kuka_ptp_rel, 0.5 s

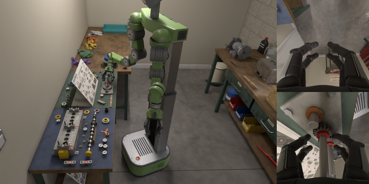R joints 75 -18 51 48 163 127 -79, 267 -446 864, 36 43 -82, -76 65 0, 65, tips 18 -40 147, 18 40 146, -18 40 147, -18 -39 147. L joints 62 -11 47 102 111 158 21, 281 568 1123, 18 33 -93, -88 47 0, 23, tips 19 19 147, 18 -20 146, -18 -20 147, -18 20 147. Torso joints 844. Base. Camera 734 1303 2023, -35 -73 -58, -92 40 5

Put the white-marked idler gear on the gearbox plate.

R: PTP_REL {A1 0.04, A2 -0.82, A3 1.45, A4 0.63, A5 -1.09, A6 1.89, A7 -0.63}
R: GRIP(64.3)
